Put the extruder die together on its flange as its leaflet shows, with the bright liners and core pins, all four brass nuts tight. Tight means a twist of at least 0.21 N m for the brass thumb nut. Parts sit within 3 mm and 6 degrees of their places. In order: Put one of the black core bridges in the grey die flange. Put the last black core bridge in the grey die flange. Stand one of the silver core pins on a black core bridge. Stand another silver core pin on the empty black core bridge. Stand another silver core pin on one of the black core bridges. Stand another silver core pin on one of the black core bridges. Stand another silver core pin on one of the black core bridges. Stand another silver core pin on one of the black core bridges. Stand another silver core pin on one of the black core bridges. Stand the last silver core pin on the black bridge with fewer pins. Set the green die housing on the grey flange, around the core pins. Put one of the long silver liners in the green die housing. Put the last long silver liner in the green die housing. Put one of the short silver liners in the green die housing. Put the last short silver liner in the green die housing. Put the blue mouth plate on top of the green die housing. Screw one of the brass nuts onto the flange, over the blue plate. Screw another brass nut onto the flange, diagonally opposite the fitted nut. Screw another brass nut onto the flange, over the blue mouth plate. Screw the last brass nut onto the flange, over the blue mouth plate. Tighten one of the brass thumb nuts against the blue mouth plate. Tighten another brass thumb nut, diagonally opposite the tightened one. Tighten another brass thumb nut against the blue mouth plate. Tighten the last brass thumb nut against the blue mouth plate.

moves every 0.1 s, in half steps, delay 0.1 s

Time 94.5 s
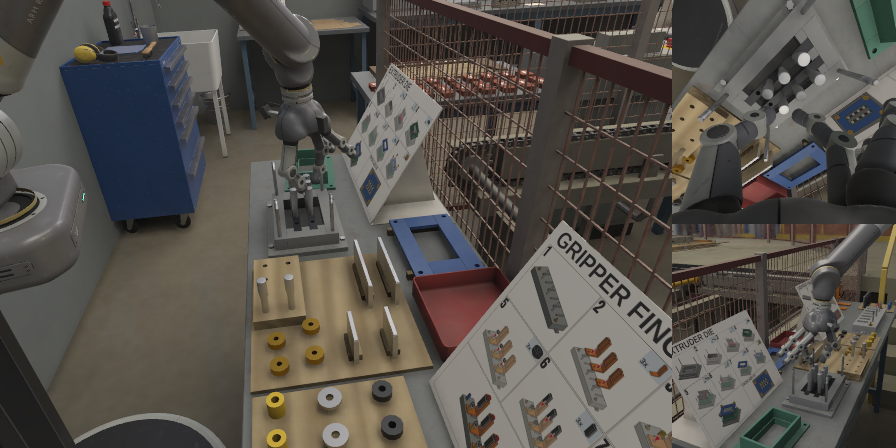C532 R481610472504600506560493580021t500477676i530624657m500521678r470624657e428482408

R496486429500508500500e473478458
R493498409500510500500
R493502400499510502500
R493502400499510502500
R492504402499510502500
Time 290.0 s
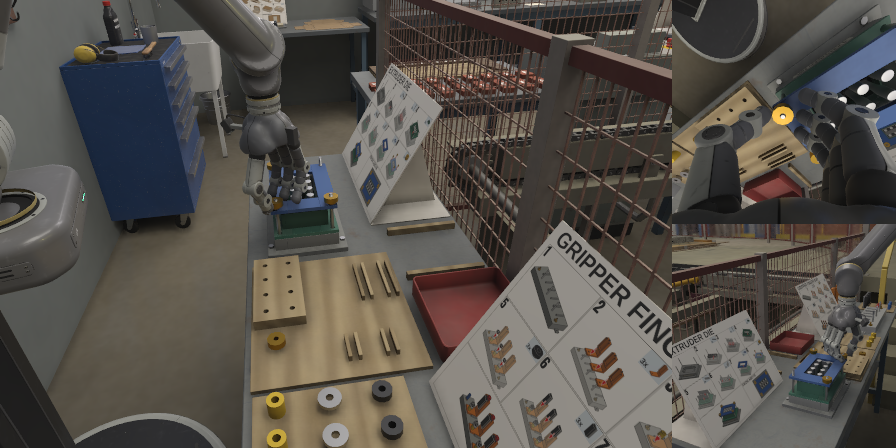C532 R466610452500600500541500591034t500470676i530527678m500527678r470527678e406470416

R500502500500394500500
R500500500500394500500
R500500500500394500500
R500500500500394500500
R498500499500396500500
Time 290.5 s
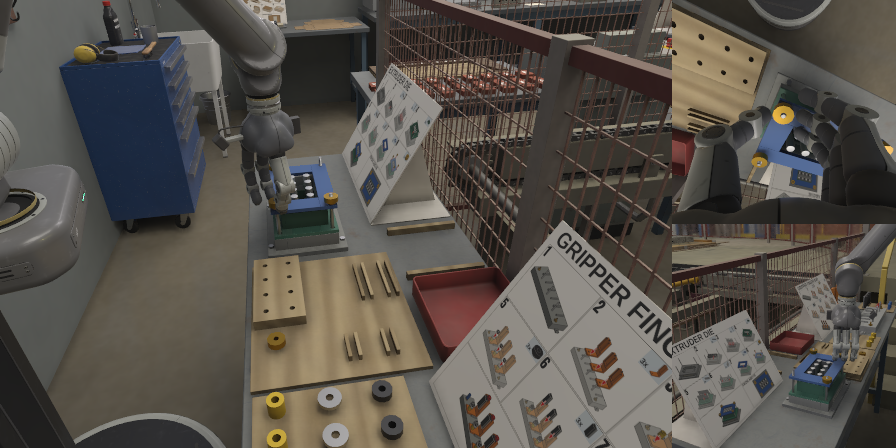C532 R466610452500600500444500583034t500470676i530527678m500527678r470527678e409471411

R498500499500396500500
R500500500500394500500
R500500500500394500500
R500500500500394500500
R501500498500414500500
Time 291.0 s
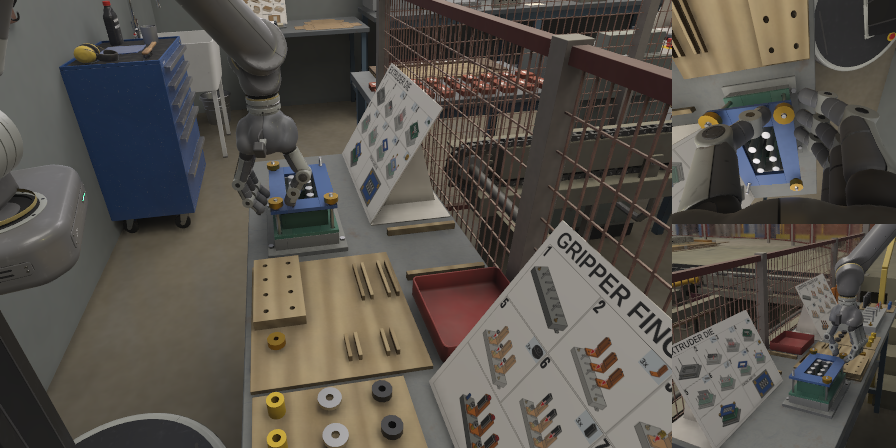C532 R466610452500600500400500496034t500470676i530527678m500527678r470527678e412472406

R501500498500458500500
R500500500500490500500
hold
hold
R500500500500508500500t500506499i500496500m500495500r500495500
